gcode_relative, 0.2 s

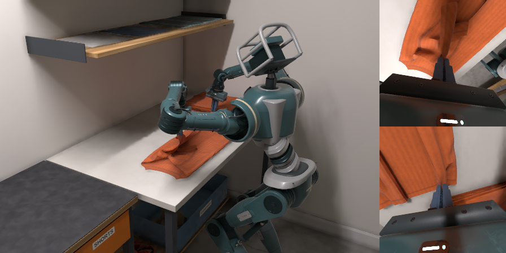R 466 -190 863, 16 2 -99, 97 17 16, 3. L 304 283 924, -6 -1 -100, -84 -55 6, 3. Base. Camera -706 1413 1595, 59 -70 -39, -76 -65 1

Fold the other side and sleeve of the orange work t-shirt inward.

T1 G91 G1 X-5.7 Y-1.0 Z-8.4 A0.2 B-0.6 C0.0 S5.4
T2 G91 G1 X-13.9 Y-2.4 Z-20.8 A-0.3 B2.3 C2.3 S0.0
